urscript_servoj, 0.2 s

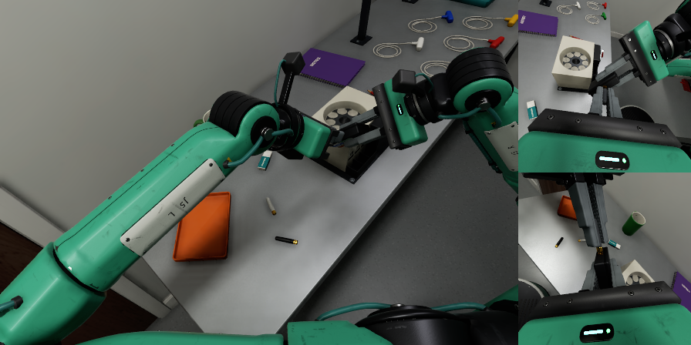R joints 50 -8 -47 110 -136 89 -30, 473 224 190, 22 75 -63, 88 13 46, 21. L joints -2 92 14 136 -69 46 -5, 448 261 222, 43 -66 -62, -78 -62 12, 8. Torso joints 478. Camera 65 348 616, 62 9 -78, -1 -99 -13
servoj([0.8737, -0.1483, -0.8259, 1.9162, -2.3745, 1.5608, -0.5266]) # right
rq_move(206) # right
servoj([-0.0388, 1.6085, 0.2460, 2.3716, -1.2037, 0.8038, -0.0908]) # left
rq_move(236) # left
set_torso([0.478])

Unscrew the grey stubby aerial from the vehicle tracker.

servoj([0.8738, -0.1473, -0.8272, 1.9165, -2.3738, 1.5607, -0.5289]) # right
rq_move(255) # right
servoj([-0.0088, 1.6032, 0.2202, 2.3735, -1.2099, 0.8062, 0.3886]) # left
rq_move(255) # left
